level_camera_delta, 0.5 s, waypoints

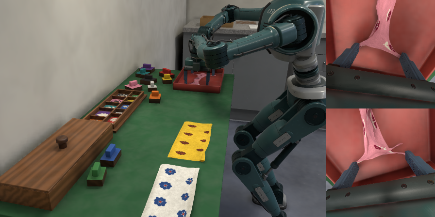R 213 471 1586, -1 100 -3, -93 0 36, 105. L 160 471 1390, 0 100 3, 97 0 -24, 91. Base. Camera 490, 0 40 92, 100 0 0

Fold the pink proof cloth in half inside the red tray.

R503523506503498499501 L497522485496503499505 B500500500
